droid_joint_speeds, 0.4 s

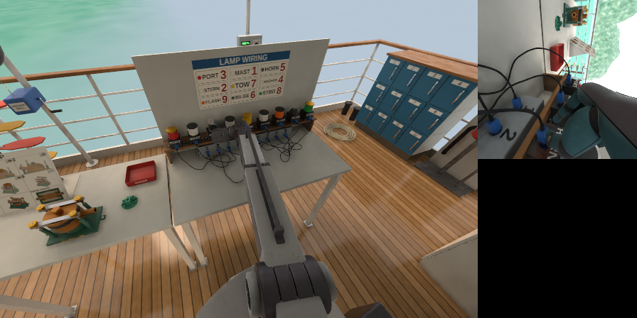R joints 19 86 189 57 -62 -141, 835 -111 171, 78 -5 -63, 6 100 -1, 0, tips 16 34 121, 15 64 122, 7 32 70, -8 29 65, -17 31 56. Torso joints 673. Base. Camera 28 134 836, 64 -31 -71, -44 -90 0

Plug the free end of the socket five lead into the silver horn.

[0.07, 0.13, -0.201, -0.04, -0.14, 0.10, 0.85, -0.003, -0.016, 0.000, 0.000, 0.009, 0.002, -0.002, 0.008, 0.035, -0.002, 0.004, 0.025, -0.001, 0.002, 0.018, 0.000, 0.000, 0.000, 0.000]
